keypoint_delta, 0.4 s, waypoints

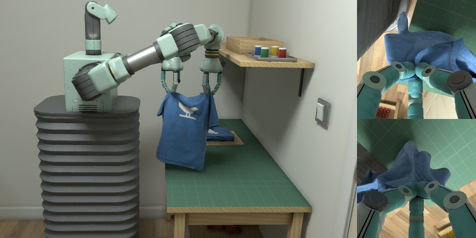R 143 308 1491, 0 100 0, 36 0 -93, 0, tips 0 -5 147, 5 3 148, -9 6 146. L -21 309 1507, 0 100 -1, 62 0 78, 2, tips 0 7 147, 7 -5 148, -9 -7 145. Base. Camera 672, 1 28 96, 100 -3 0

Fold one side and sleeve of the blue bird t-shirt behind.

R500457501486499534513499466t500527481i466481469m531482475 L500456501519500522481500476t500473482i468520471m529518477 B500500500
